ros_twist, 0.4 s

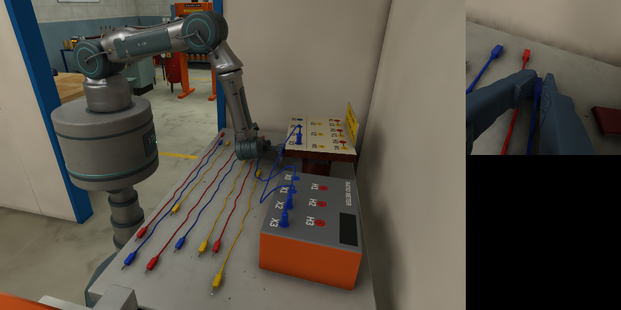R 616 45 26, 32 88 -35, 94 -34 3, 11. Base. Camera 502 -1032 532, -2 89 -46, 100 1 -2

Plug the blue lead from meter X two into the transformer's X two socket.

twist: {linear: {x: -0.192, y: -0.013, z: 0.071}, angular: {x: 0.00, y: 0.00, z: 0.00}}
gripper: {position: 0.000}
cmd_vel: {linear: {x: 0.000, y: 0.000}, angular: {z: 0.000}}
